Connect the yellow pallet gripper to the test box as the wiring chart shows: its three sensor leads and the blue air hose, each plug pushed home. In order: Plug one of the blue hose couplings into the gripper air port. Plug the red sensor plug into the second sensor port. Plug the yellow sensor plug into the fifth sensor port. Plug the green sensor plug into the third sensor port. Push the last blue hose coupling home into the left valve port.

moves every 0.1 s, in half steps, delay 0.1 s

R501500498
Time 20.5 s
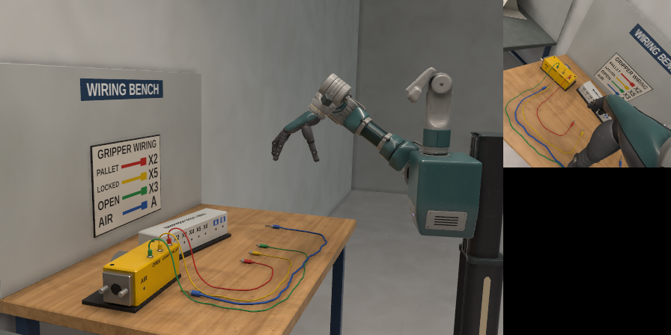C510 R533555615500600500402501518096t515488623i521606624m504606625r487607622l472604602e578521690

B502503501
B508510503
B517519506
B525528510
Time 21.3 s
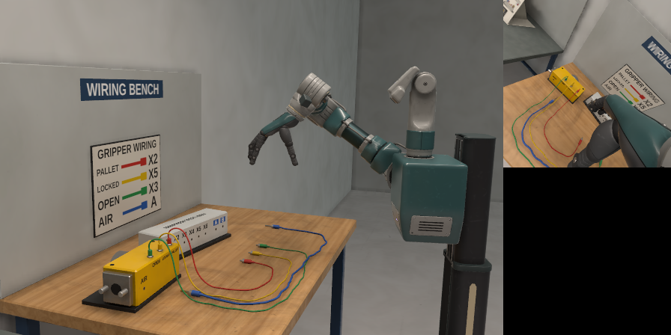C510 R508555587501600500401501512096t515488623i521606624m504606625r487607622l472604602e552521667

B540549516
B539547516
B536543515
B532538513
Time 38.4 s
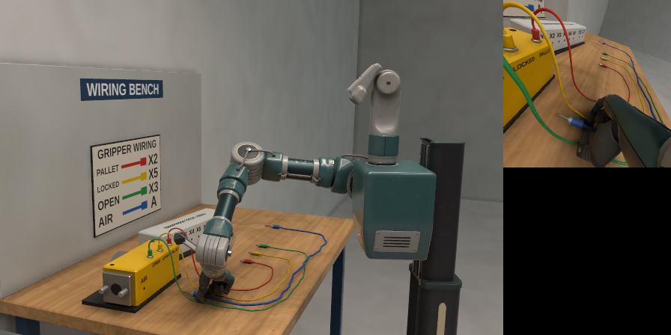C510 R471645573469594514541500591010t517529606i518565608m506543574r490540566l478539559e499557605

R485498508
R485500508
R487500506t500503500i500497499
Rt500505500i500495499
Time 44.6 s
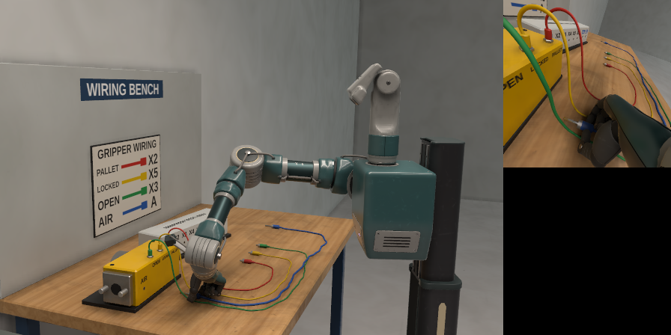C510 R465647573469594514542500591002t518534606i519558607m507543572r490540564l479539558e498559604

Rm500500497r500500497
Rt503525483i505476483m500500497l500500498
Rm500500497r500500497l500500498
Rt503525483m500500497l500500498
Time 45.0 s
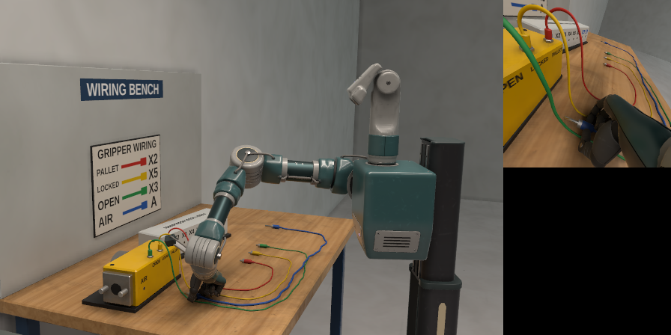C510 R465647573469594514542500591001t518535606i519558608m507543568r490540561l479539555e498559604

R510494497
R519486493i506475481m500500497r500501497l500501498
R533476490
R544466484
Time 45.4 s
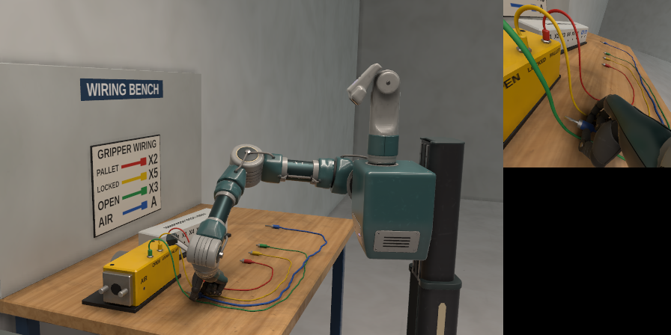C510 R468645573469594514542500591001t518535606i518559608m507543565r490540558l478540553e499557605

R550460483t504525482m500501499r500501499l500501499
R550462483
R547462477498500500500
R545462472496498501500m500501499r500501499l500501499
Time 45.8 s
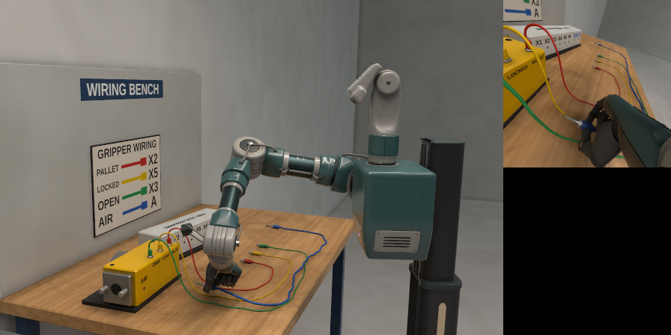C510 R479636568468594514542501591001t518535606i518559608m507544563r490541557l478541551e499551605

R530468454490496501500
R509476434484496504500
R484486425480494505500
R460496427476494505500e492540489
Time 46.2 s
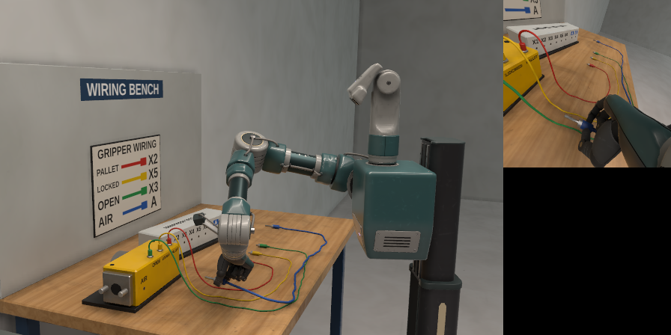C510 R482631557466594505539510592001t518535606i518559608m507545563r490542556l478542551e500549601

R439506452480496505500e490556499
R425516486490498501500e492552503
R422518504496498501500e496536503
R423518512498498502500e496540501
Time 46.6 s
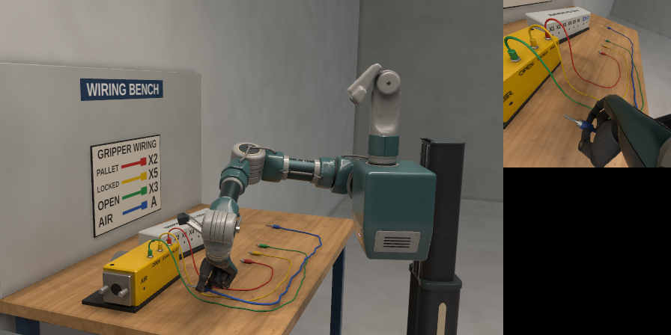C510 R468633549465593494537520591001t518535606i518559608m507545563r490542556l478542551e498559601

R433514513e498536502
R447512513e497534496
R459508512e498532500
R467504512
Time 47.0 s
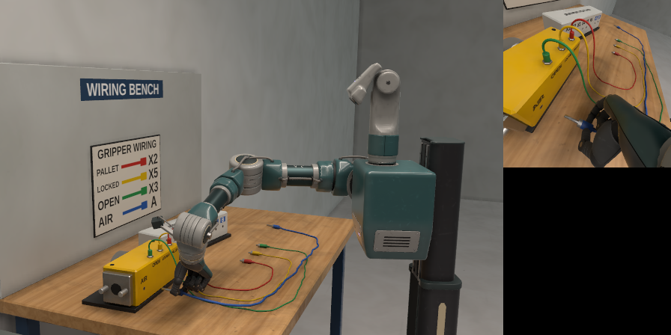C510 R454636552464593493536521591001t518535606i518559608m507545563r490542556l478542551e498567600

R479500509
R492498503
hold
hold
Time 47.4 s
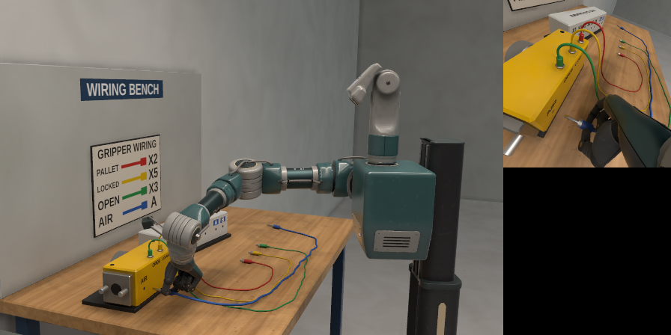C510 R450636553464593493535521591001t518535606i518559608m507545563r490542556l478542551e498567600

hold
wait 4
Re502516498
hold
R498498500e500514498
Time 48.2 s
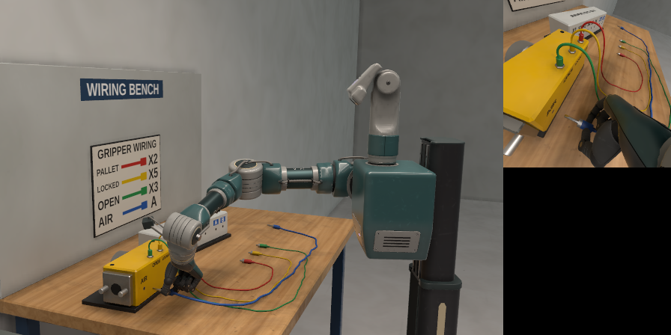C510 R450636553464593493535521591001t518535606i518559608m507545563r490542556l478542551e498568601

R492498501e499516496
R490500503e499512496
R492498503e499506496
R492498501e502508498
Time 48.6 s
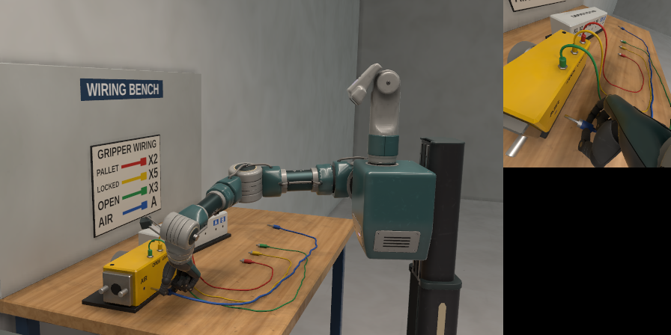C510 R449636554464593493535521591001t518535606i518559608m507545563r490542556l478542551e498570601

R492498501e502508498
R492498501e502508498
R490498503
R490500503
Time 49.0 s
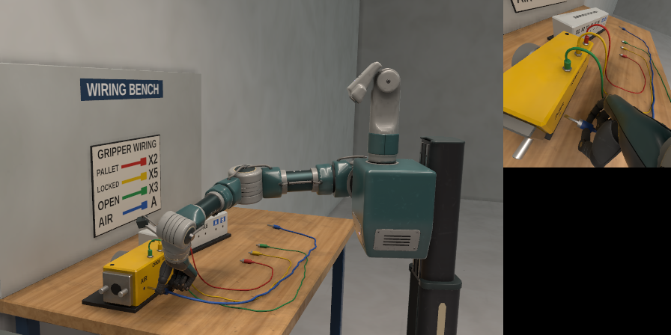C510 R446636554464593493535521591001t518535606i518559608m507545563r490542556l478542551e498572600

R490500503
R492498503
R492498501
R502500500
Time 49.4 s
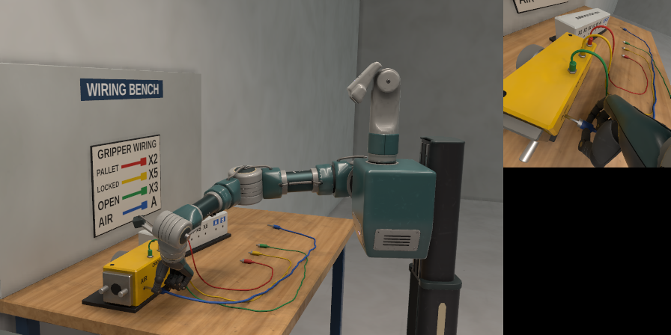C510 R444636555464593493535521591001t518536606i518559608m507545563r490542556l478542551e498572600

R504500499t502524483i506474481r499501500
hold
hold
hold
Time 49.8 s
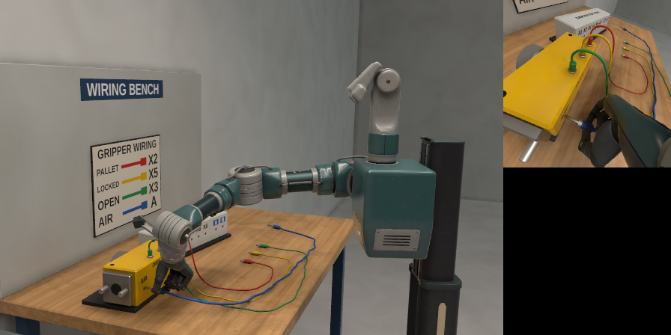C510 R444636555464593493535521591001t518535606i518559608m507545563r490543556l478542551e498572600

hold
R502498500
hold
R506500497
R512502496
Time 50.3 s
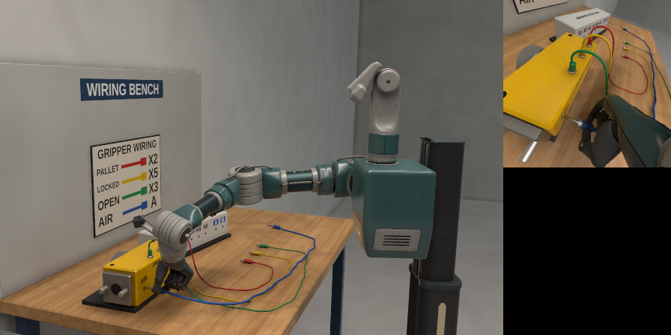C510 R445636555463593493535521591001t518535606i518559608m507545563r489543556l478542551e498572600

R512504498
R504502499
R496500501
R492500503
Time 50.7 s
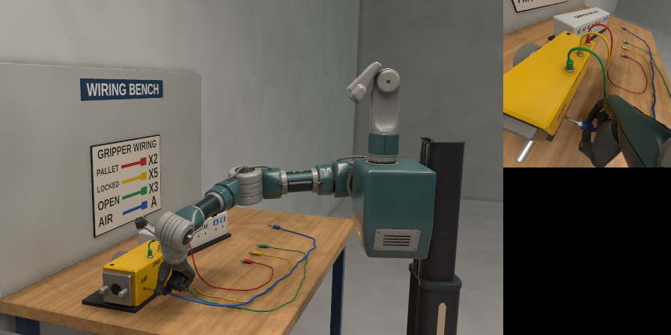C510 R445637555464593493535521591001t517536606i518559608m507545563r489543556l478542551e498572600

R490500503
R492500503
R492498501
R490498501
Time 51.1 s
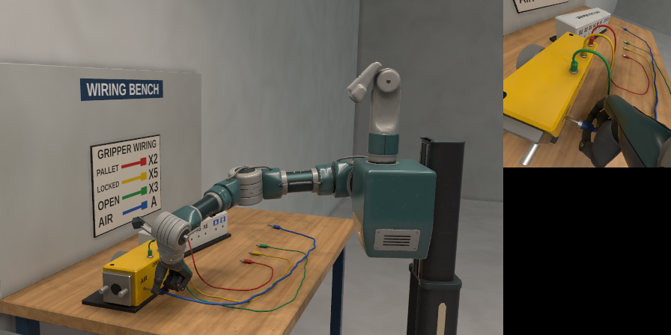C510 R443637556464593493536521591001t517536606i518559608m507545563r489543556l478542551e498572600

R490498499
R492498501
R504500499
R504500497
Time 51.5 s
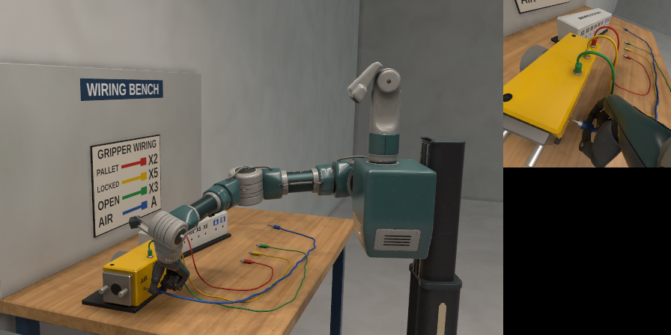C510 R442637556463593493536521591001t517536606i518559608m507545563r489543556l478542551e498572599

hold
R502498498
hold
hold
hold
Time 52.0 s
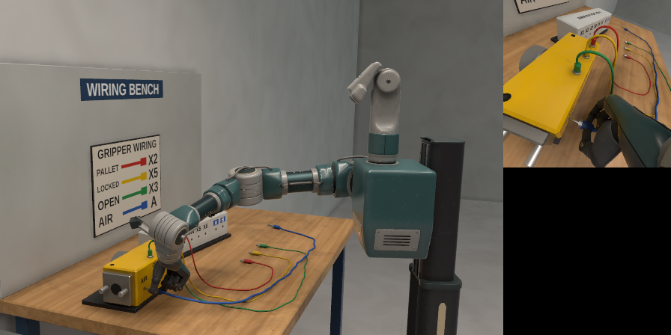C510 R442637556464593493536521591001t517536606i518559608m507545563r489543556l478542551e498572599

R498496498
R494494497
R490494497
R486496500
R482498502
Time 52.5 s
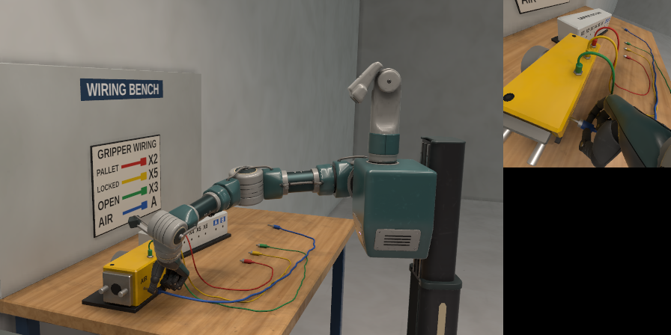C510 R442636556464593493536521591001t517536606i518560608m507545563r489543556l478542551e498572598

R480498505
R478498505
R476498505
R480498501
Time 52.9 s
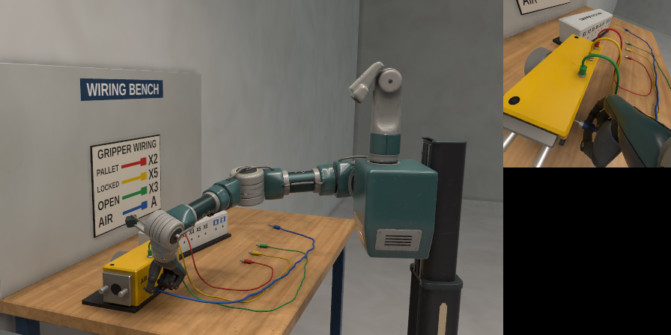C510 R439636557464593493536521591001t515537605i518561608m507545563r489543556l478542551e498572597

R478496503
R476498503
R474498505
R500502498500500500500
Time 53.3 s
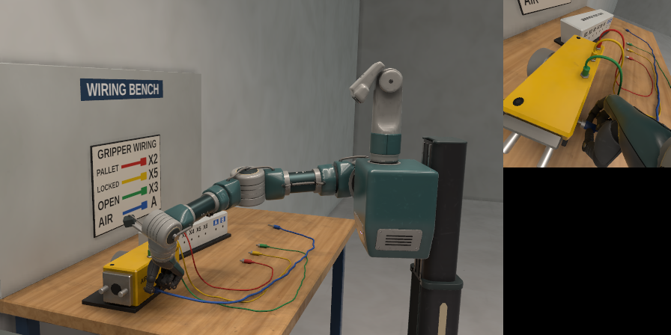C510 R438636557464593493536521591000t513538604i518561608m507545563r489543556l478542551e499572596

R501498496
R501498494
hold
hold
hold
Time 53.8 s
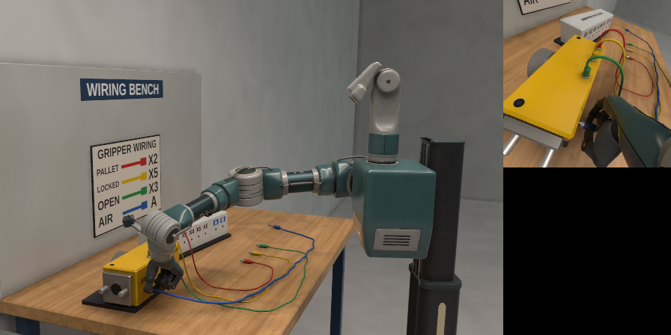C510 R438636557464593493536521591001t514537605i518561608m507545563r489543556l478542551e498572597

R499496494500498500500
R497494494
R495492495
R491492495
R487492496
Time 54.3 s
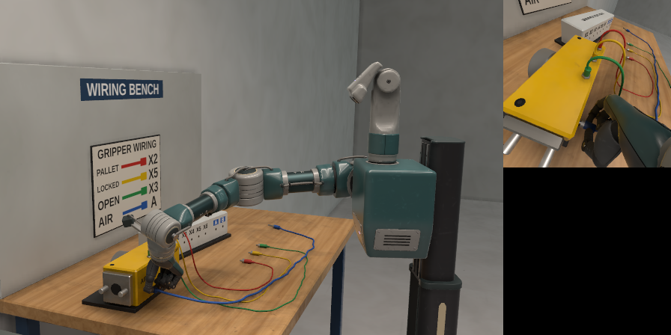C510 R438636557465593493536521591000t513538605i518561608m507545563r489543556l478542551e498572596

R483492496
R482492498
R480492499
R480494501
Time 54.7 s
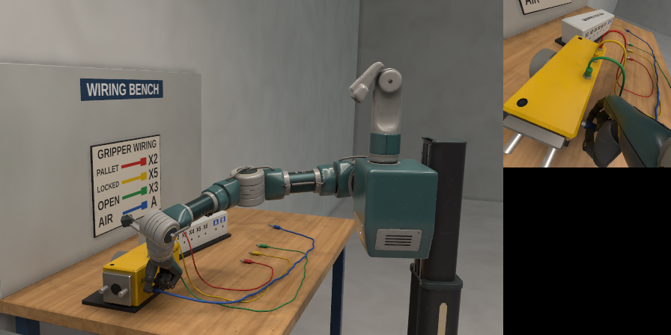C510 R437636557465593493536521591000t513539604i518562609m507545563r489543556l478542551e499572595

hold
R486492498
hold
hold
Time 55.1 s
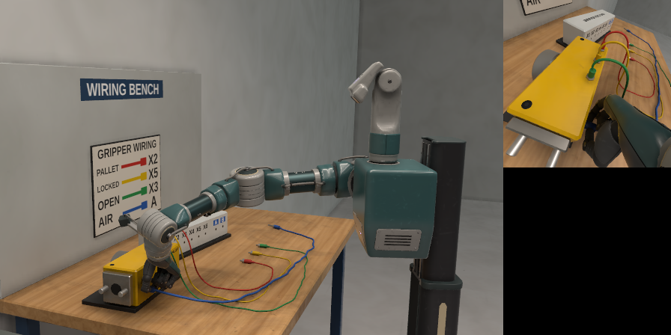C510 R436636557464593493536521591000t513539604i518562609m507545563r489543556l478542551e499572595

R493494495
R497494494t506517489i505477486
R501494494t502506497i502491497
R503496492t499500500i500500501
R503496492t500499500i500501500
